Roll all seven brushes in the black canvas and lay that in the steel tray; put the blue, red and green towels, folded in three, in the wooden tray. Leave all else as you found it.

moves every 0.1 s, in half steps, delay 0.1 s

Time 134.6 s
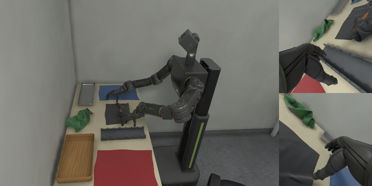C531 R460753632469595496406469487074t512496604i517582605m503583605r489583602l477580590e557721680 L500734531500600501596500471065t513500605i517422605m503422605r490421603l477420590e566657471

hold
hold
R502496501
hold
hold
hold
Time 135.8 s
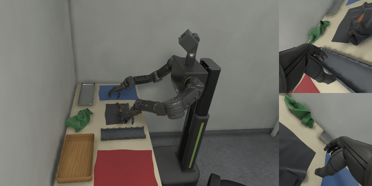C531 R465746635477597497404477487051t512507605i517571605m503572605r490571602l477566592e557717686 L497734538506600498594493466048t513491605i517431605m503431605r490431603l477429592e556655477

R555476506504498475500t501516498i500492499m500496499r500496500l500499500 L460498599491516479500t500494500i500505500m500503500e409478601
R554480504504500475500t500502500i500498500m500496500 L461500597491516479500t500499500i500501500m500501500e417490606
R549488501502500479500t501507499i500495500m500496500e493484517 L464504594491516479500e429502605
R539492498502500483500t500496500i500501500e492482516 L465506592491516479500e439512603
R523496499t500497500i500501500 L468510587490514481500e449520602
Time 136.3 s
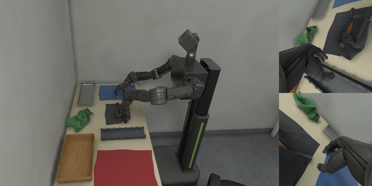C531 R477742636495600500401495486032t513518604i517562605m504564605r490564602l477566592e557713691 L488734559522597488586475456041t513487605i517434605m503434606r490432603l477431592e537652499

R512498499 L471514586490512481500
L473520581489510483500
L475522577489510483500
L475524573490510484500
L476524571490510484500
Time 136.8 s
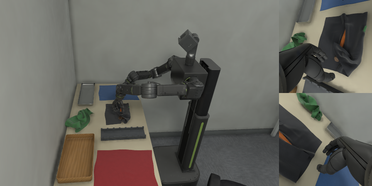C531 R480742637500600500401500486035t513516604i517563605m504564605r490564602l477566592e556712693 L481738578536591477577458451042t513488605i517433605m503434606r490433603l477431592e527658522

L477524569490508485500
L479528566489508487500e508574631
L485534551490506488500e522574622
L494542533493504492500e528568605
L500542513e525552572
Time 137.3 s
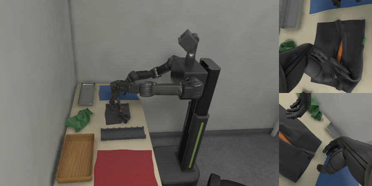C531 R480742637500600500401500486035t513516604i517563605m504564605r490564602l477566592e556711693 L476744593545583468567445450042t513488605i517433605m503434606r490433603l477431592e526672549

L504540502
L505538496
L505534494
L508526493
L512516490
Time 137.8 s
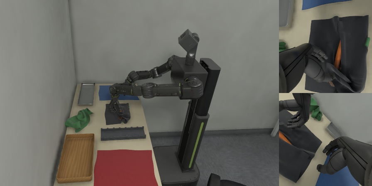C531 R480742636500600500401500486035t513516604i517563605m504564605r490564602l477566592e556711692 L476753595546582466565443451042t513488605i517433605m503434606r490433603l477431592e531681560

hold
L508500493
hold
hold
R503498499
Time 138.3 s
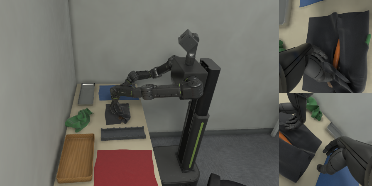C531 R480742636500600500401500486035t513516604i517563605m504564605r490564602l477566592e556711692 L477755594546582466566443451042t513488605i517433605m503434606r490433603l477431592e530682557

hold
hold
R502498496 L505498496
R503496495 L505498494
hold
hold
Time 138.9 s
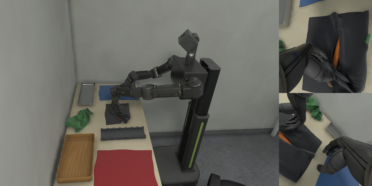C531 R480741636500600500401500486035t513516604i517563605m504564605r490564602l477566592e556711692 L477755594546582466566443451042t513488605i517433605m503434606r490433603l477431592e530682556

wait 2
Lt500495500i500505500m500505500r500505500l500505500
hold
Li500505500m500506500r500506499l500505500
Lt500496500i500505500m500506500r500506499l500505500
Lt500496500i500505500m500506500r500506500l500505500
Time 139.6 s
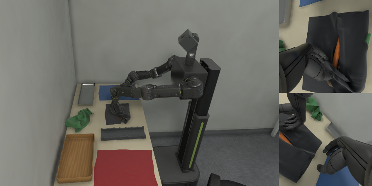C531 R480741636500600500401500486035t513516604i517563605m504564605r490564602l477566592e556711692 L477755594546582466566443451033t513484605i517438605m503439606r490438602l477436592e530682556

Lt500496500i500505500m500506500l500505500
Lt500496500i500505500m500506500r500505500l500505500
Lt500496500i500505500m500506500r500505500l500505500
Lt500495500i500505500m500506500r500505500l500505500
Lt500495500i500505500m500506500r500505500l500505500
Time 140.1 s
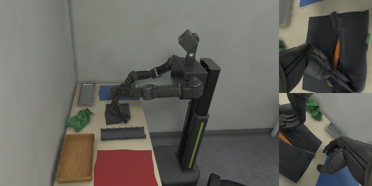C531 R480741636500600500401500486035t513516604i517563605m504564605r490564602l477566592e556711692 L477755594546582466566443451019t513478605i517446605m503448606r490446602l477444592e530682556

Lt500495500i500505500m500506500r500505500l500505500
Lt500495500i500505500m500506500r500505500l500505500
Lt500495500i500505500m500506500r500505500l500505500
Lt500495500i500506500m500506499r500505500l500505500
Lt500495499i500506499m500505499r500505500l500505500
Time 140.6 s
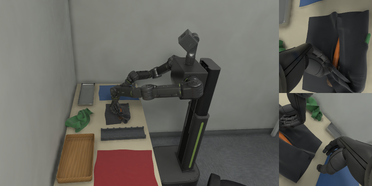C531 R480741636500600500401500486035t513516604i517563605m504564605r490564602l477566592e556711692 L477755594546582466566443451003t513471605i517453606m503457606r490454602l477452592e530682556

Lt500495500i500507499r500505500l500505500
Lt499495500r500505500l501505500
Lt499494500
Lt500493499i500502499
Lt501485495i499508497m501504498l500501500
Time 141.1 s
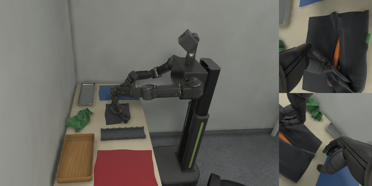C531 R480741636500600500401500486035t513516604i517563605m504564605r490564602l477566592e556711692 L477755594546582466566443451000t513468606i518459605m503461606r490461603l477459592e530682556

Lt502475489i498514494m501507496
Lt504467482i497518491m501510495
hold
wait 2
L504494493500496500500m501507495
L502492488502492501500
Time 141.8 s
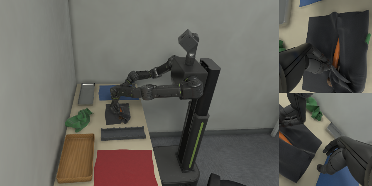C531 R480741636500600500401500486035t513516604i517563605m504564605r490564602l477566592e556711692 L477755594546582466566443451000t513464605i519458606m504463605r490462602l477460592e530682556

L499490484502488501500e496504478
L500490482502486501500e497506476
L499490484502484501500
L499492481501484503500
L499492484501486503500
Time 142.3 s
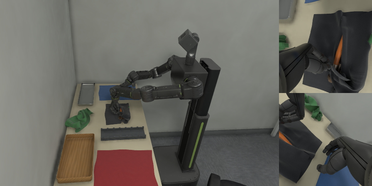C531 R480741636500600500401500486035t513516604i517563605m504564605r490564602l477566592e556711692 L476754591548583470570444456000t513464604i519458606m503464605r490462602l477460592e529682550

L499490481501486503500
L499490484502486501500
L499490481502484501500
L499492484502484501500
L500494482501484503500
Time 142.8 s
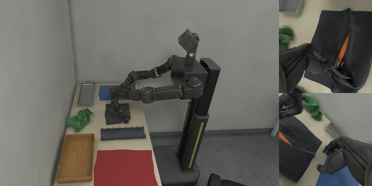C531 R480741636500600500401500486035t513516604i517563605m504564605r490564602l477566592e556711692 L476752588550583477575445464000t513463604i519458606m503464605r490462602l477460592e528681545

L500496482499486502500
L502496483499486502500
L502498483500486500500
L505498482502484501500e497492480
L505500482502484501500
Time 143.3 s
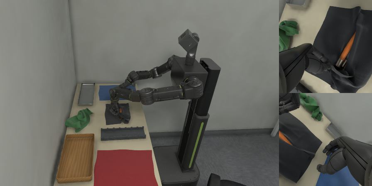C531 R480741636500600500401500486035t513516604i517563605m504564605r490564602l477566592e556711692 L475751585551584482580446473000t513463604i519458606m503464604r490462602l477460592e527680540

L505500482499484502500
L504500484499486502500
L502498483499486502500
L504498484502486501500
L503500481502484501500
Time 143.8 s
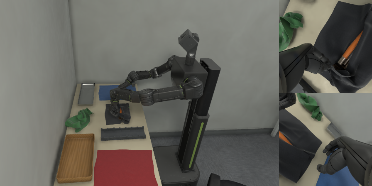C531 R480741636500600500401500486035t513516604i517563605m504564605r490564602l477566592e556711692 L475752581552585489583447483000t513463604i519458606m503464604r490462602l477460592e527679535

L503500481500484500500
L505500482499486502500
L505500482499486502500t503472484
L505500482501486503500
L504500484502484501500
